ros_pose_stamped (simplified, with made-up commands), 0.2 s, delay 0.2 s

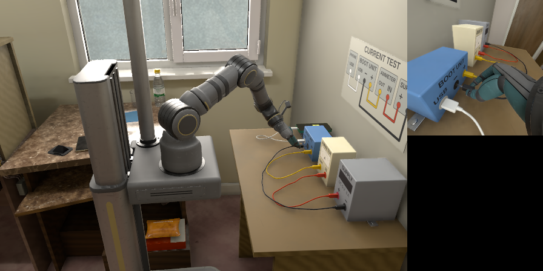R 518 203 38, 63 -8 -77, -10 -99 2, 1, tips 14 30 104, 14 49 106, 6 38 53. Base. Camera 78 -905 693, 5 88 -47, 100 -7 -3
pose: {position: {x: 0.5181, y: 0.2030, z: 0.0380}, orientation: {x: 0.940, y: -0.044, z: 0.337, w: 0.025}}
gripper: {position: 0.0010}
thumb: {thumb_x: 0.0137, thumb_y: 0.0295, thumb_z: 0.1045}
index: {index_x: 0.0135, index_y: 0.0487, index_z: 0.1057}
middle: {middle_x: 0.0057, middle_y: 0.0376, middle_z: 0.0526}
base: {forward: 0.0000, left: 0.0000, turn_left: 0.000}

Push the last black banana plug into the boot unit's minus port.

pose: {position: {x: 0.5240, y: 0.2030, z: 0.0375}, orientation: {x: 0.940, y: -0.044, z: 0.336, w: 0.025}}
gripper: {position: 0.0005}
thumb: {thumb_x: 0.0147, thumb_y: 0.0408, thumb_z: 0.1010}
index: {index_x: 0.0154, index_y: 0.0368, index_z: 0.1015}
middle: {middle_x: 0.0057, middle_y: 0.0376, middle_z: 0.0525}
base: {forward: 0.0003, left: 0.0000, turn_left: 0.000}
